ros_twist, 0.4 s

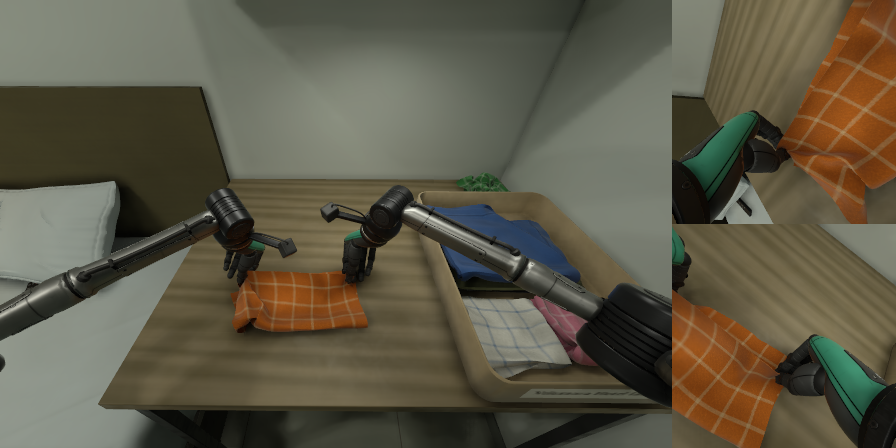R 526 -30 808, -39 16 -91, 91 18 -36, 0, tips 15 45 124, 22 52 126, 5 46 124, -13 47 122, -28 49 109. L 513 206 815, -28 37 -89, -92 16 36, 0, tips 13 -48 122, 22 -54 126, 8 -55 128, -13 -47 122, -28 -49 110. Base. Head 0 32. Camera 154 0 1284, 76 0 -65, 0 -100 0

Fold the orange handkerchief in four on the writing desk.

right_twist: {linear: {x: 0.015, y: -0.001, z: -0.016}, angular: {x: -0.06, y: 0.01, z: 0.01}}
right_gripper: {position: 0.000}
right_thumb: {thumb_x: 0.000, thumb_y: 0.000, thumb_z: 0.000}
right_index: {index_x: 0.000, index_y: 0.000, index_z: 0.000}
right_middle: {middle_x: 0.000, middle_y: 0.000, middle_z: 0.000}
right_ring: {ring_x: 0.000, ring_y: 0.000, ring_z: 0.000}
right_little: {little_x: 0.000, little_y: 0.000, little_z: 0.000}
left_twist: {linear: {x: 0.019, y: 0.003, z: -0.017}, angular: {x: 0.00, y: 0.04, z: 0.00}}
left_gripper: {position: 0.000}
left_thumb: {thumb_x: 0.000, thumb_y: 0.000, thumb_z: 0.000}
left_index: {index_x: 0.000, index_y: 0.000, index_z: 0.000}
left_middle: {middle_x: 0.000, middle_y: 0.000, middle_z: 0.000}
left_ring: {ring_x: 0.000, ring_y: 0.000, ring_z: 0.000}
left_little: {little_x: 0.000, little_y: 0.000, little_z: 0.000}
cmd_vel: {linear: {x: 0.000, y: 0.000}, angular: {z: 0.000}}
head: {pan: 0.00, tilt: 0.00}
